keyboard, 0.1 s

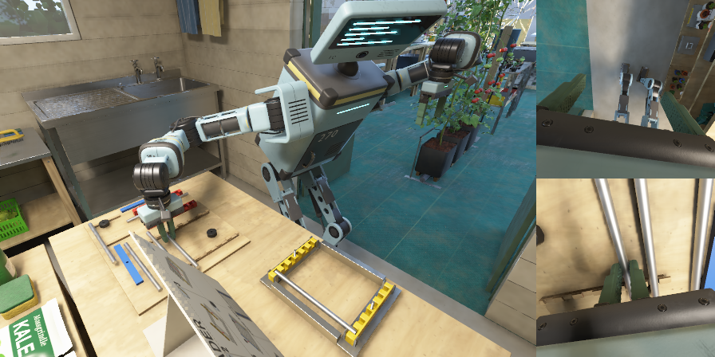R -309 567 628, 0 100 1, -72 1 -69, 13. L 540 322 926, 0 100 0, -81 0 -59, 110. Base. Camera 597, -1 51 86, 100 2 0

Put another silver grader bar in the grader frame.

R> x13
